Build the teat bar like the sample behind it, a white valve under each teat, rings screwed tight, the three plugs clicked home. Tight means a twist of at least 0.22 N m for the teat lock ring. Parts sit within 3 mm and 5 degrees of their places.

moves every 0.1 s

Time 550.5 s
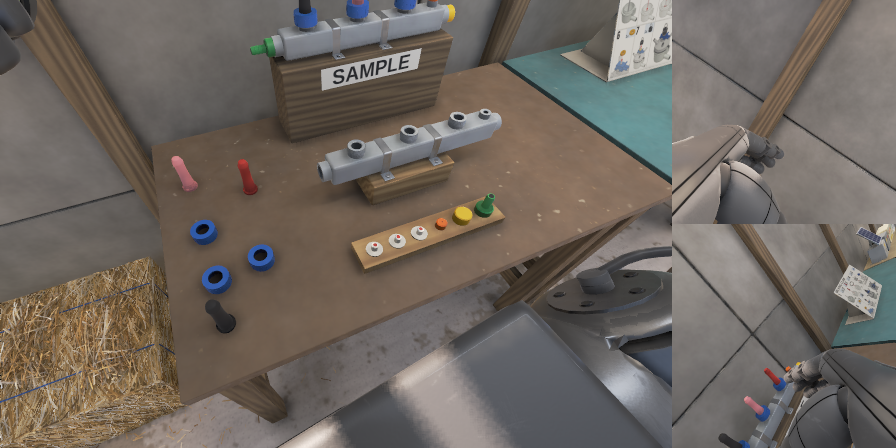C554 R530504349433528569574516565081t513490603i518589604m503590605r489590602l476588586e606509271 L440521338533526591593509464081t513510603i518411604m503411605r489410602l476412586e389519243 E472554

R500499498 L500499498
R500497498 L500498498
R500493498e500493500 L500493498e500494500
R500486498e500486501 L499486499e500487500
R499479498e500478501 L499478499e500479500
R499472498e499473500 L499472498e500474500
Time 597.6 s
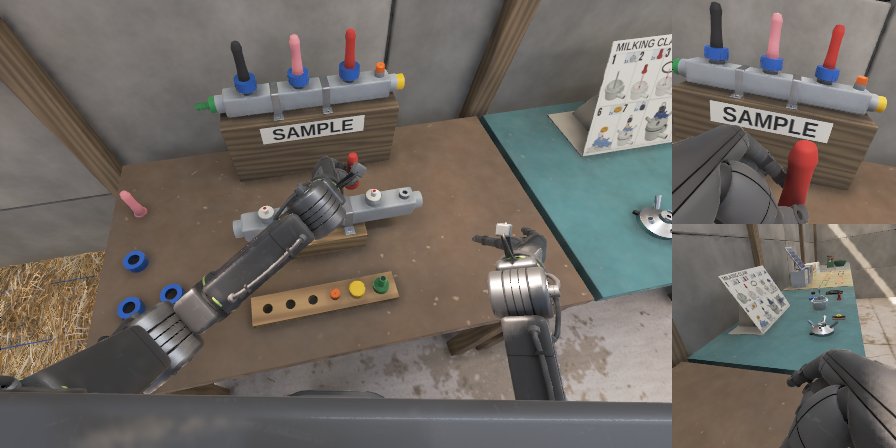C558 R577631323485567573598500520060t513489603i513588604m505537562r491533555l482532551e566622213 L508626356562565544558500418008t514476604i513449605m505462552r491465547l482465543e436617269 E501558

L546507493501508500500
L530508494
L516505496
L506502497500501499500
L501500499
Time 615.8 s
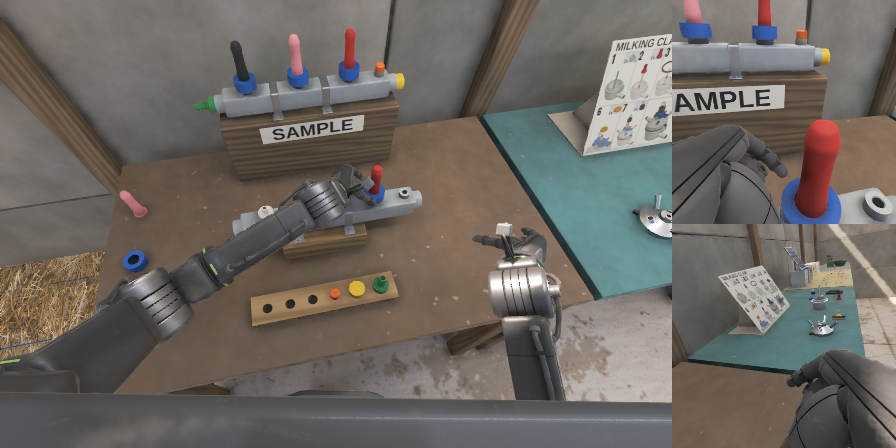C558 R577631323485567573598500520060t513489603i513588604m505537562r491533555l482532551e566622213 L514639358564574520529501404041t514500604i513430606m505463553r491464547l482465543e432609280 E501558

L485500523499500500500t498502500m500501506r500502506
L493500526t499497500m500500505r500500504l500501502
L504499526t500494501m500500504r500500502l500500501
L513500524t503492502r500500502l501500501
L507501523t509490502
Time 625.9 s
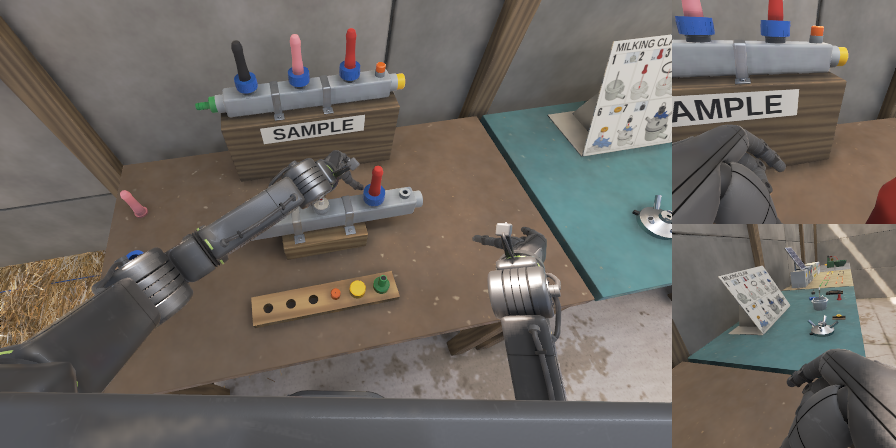C558 R577631323485567573598500520060t513489603i513588604m505537562r491533555l482532551e566622213 L508641367564574519528500404036t515493604i513425606m505464562r491466556l482467550e432606284 E501558

L499499455501498500500t500501500e484517474
L511498455501497500500t495507501
L520499468500491500500
L523500483500485500500t497505500
L523499494500481500500
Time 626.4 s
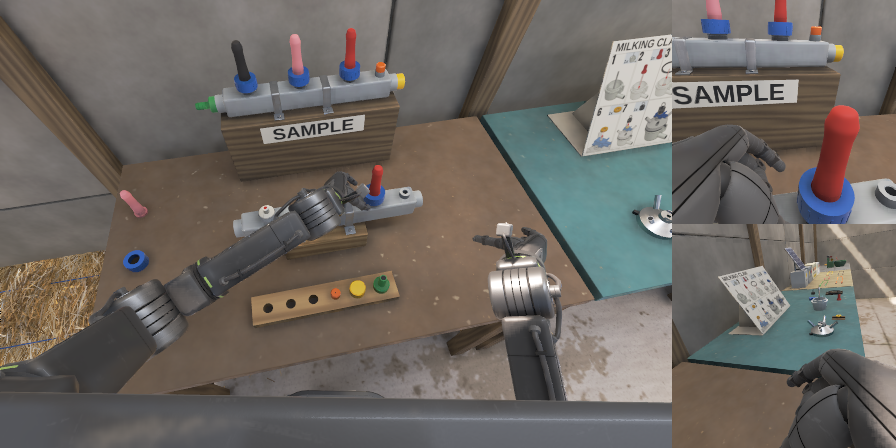C558 R577631323485567573598500520060t513489603i513588604m505537562r491533555l482532551e566622214 L512641354562574524536500407040t513496605i513425606m505464562r491466556l482467550e433613276 E501558

L520498498500480500500
L513498498
L506499498500492500500
hold
hold
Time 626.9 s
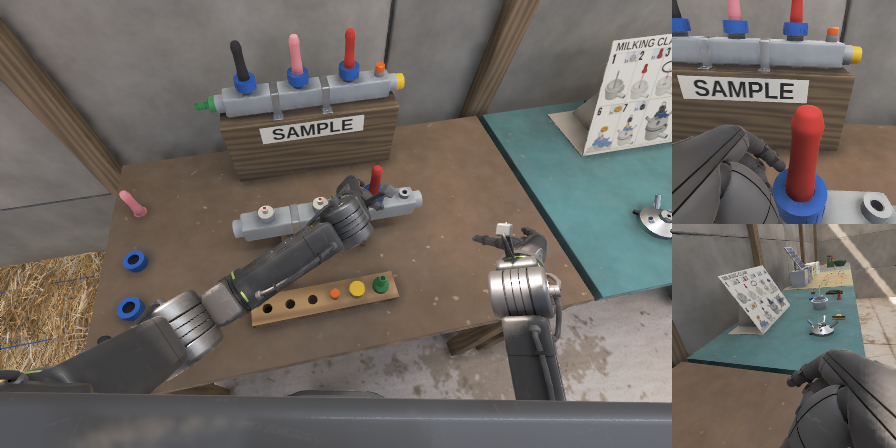C558 R577631323485567573598500520060t513489603i513588604m505537562r491533555l482532551e566622213 L517640354557574535552500415041t513497605i513425606m505464562r491466556l482467550e443615273 E501558

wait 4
L499499499
L498499499
hold
hold
hold
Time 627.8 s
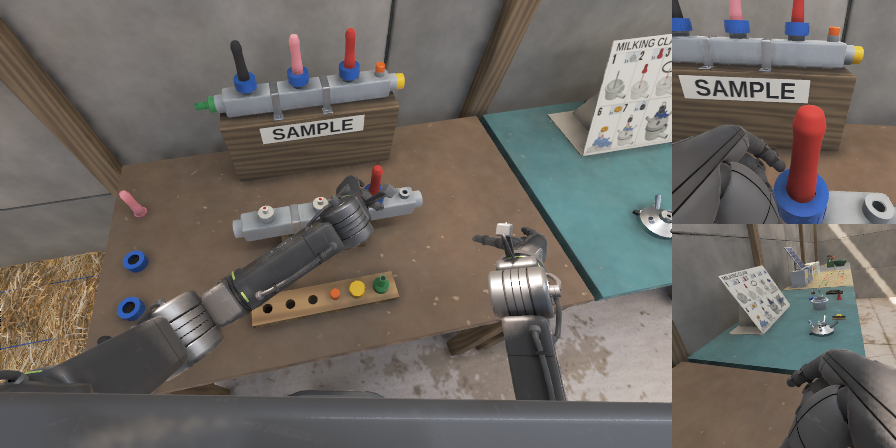C558 R577631323485567573598500520060t513489603i513588604m505537562r491533555l482532551e566622213 L517640354557574535553500415041t513497605i513425606m505464562r491466556l482467550e443615273 E501558

L501500500t500498500i500501500
L503500501t500495500i500503500
L504500502
L503500501t500496500i500503500
L502500500t500497500i500504500
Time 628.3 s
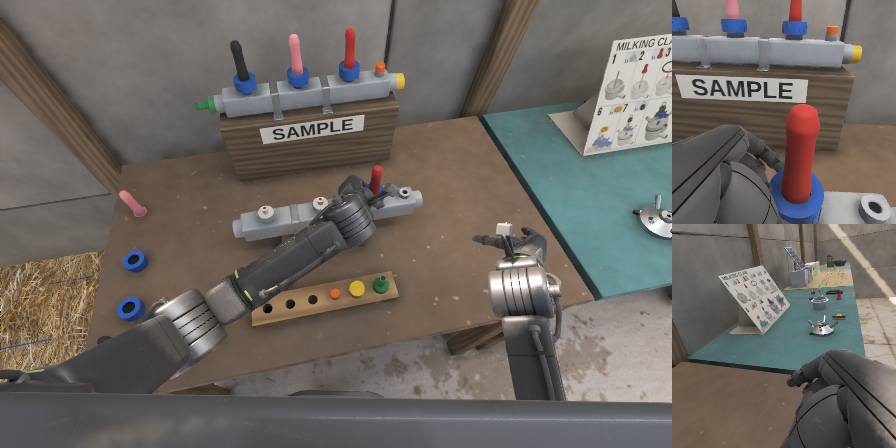C558 R577631323485567573598500520060t513489603i513588604m505537562r491533555l482532551e566622213 L518641354557574535553500415034t513492605i513428606m505464562r491466556l482467550e444615274 E501558

L501500500t500497500
Lt500497500i500504500
Lt500496500i500499500
L500500499t500496500
L500501499t500496500
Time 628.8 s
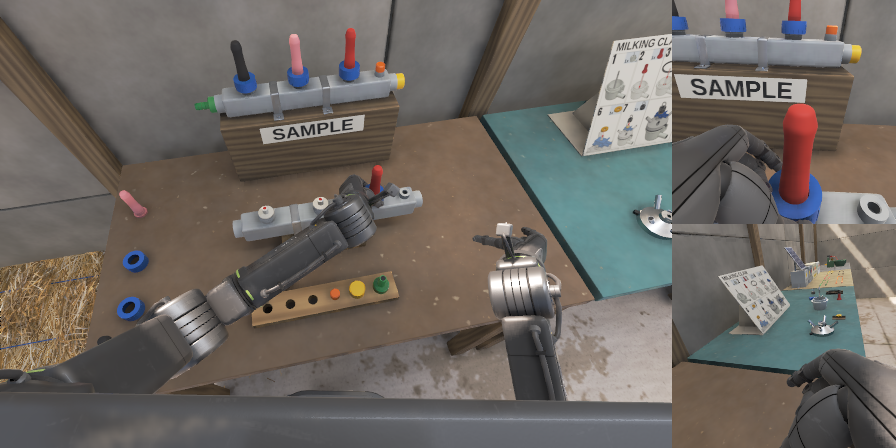C558 R577631323485567573598500520060t513489603i513588604m505537562r491533555l482532551e566622213 L518641354557574535553500415029t513488605i513429606m505464562r491466556l482467550e445615274 E501558

L500502499500503500500t500496500
L499503500500507500500t500494499i500507499
L498503501500513500500t501480496i502522497m500500498r500500498l500499498e484494508
L498502501500518501500t502468489i503534491m500500497l501500498
L498501501500521501500t502465488i504535490r500500497l501500498
